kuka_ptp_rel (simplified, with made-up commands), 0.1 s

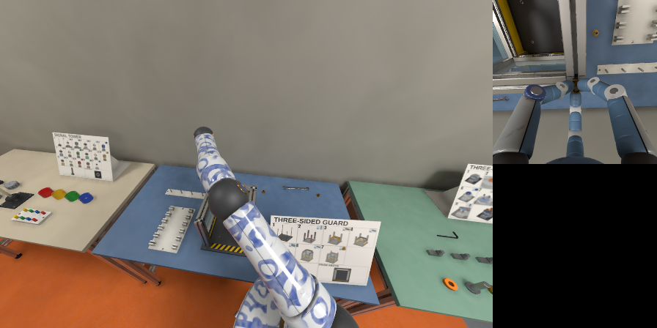R joints -57 60 -42 49 35 82 -31, 523 408 259, -1 -1 -100, 53 85 -1, 8, tips 0 -10 145, 11 6 146, -10 7 146. Torso joints 582. Base. Camera 23 165 853, 73 12 -67, 16 -99 0

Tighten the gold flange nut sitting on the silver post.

PTP_REL {A1 -0.35, A2 0.19, A3 -1.05, A4 0.26, A5 1.32, A6 0.09, A7 11.25}
GRIP(0.0)
